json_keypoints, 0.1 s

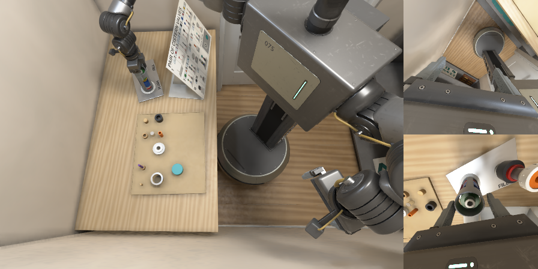R 405 -535 155, 0 0 -100, -53 -85 0, 72. L 304 317 471, -11 0 -99, -23 -97 3, 110. Base. Camera 530 178 1045, -17 -29 -94, -79 62 -5
{"right": {"points": [405.4, -535.3, 275.5, 430.1, -496.5, 155.4, 380.9, -574.5, 155.5]}, "left": {"points": [316.9, 317.4, 590.3, 288.8, 253.7, 472.9, 319.0, 380.1, 469.1]}, "base": [0.0, 0.0, 0.000]}

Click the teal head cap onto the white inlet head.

{"right": {"points": [405.6, -535.3, 277.4, 430.4, -496.5, 157.4, 381.3, -574.5, 157.4]}, "left": {"points": [317.1, 317.7, 590.1, 289.1, 254.0, 472.7, 319.3, 380.4, 468.9]}}
